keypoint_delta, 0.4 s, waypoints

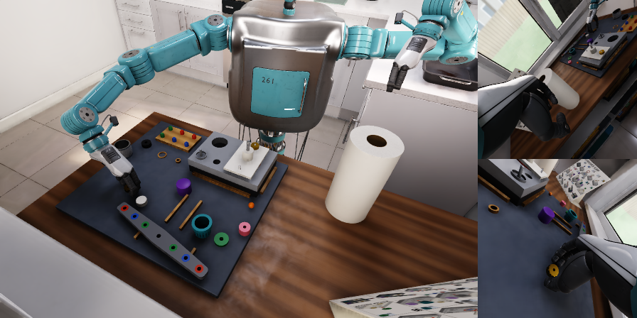R -308 618 536, 0 100 -1, 78 0 -63, 35, tips 15 22 124, 24 72 126, 7 71 125. L 426 370 683, 0 100 0, 62 0 79, 12, tips 17 -27 106, 18 -66 108, 7 -43 74. Base. Camera 650, 2 68 73, 100 -2 0

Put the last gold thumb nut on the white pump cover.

R500500500512500491488500510t500508500i500491500m500492501 L500500500503500504497500496t500500500i501500500m500500500 B500500500
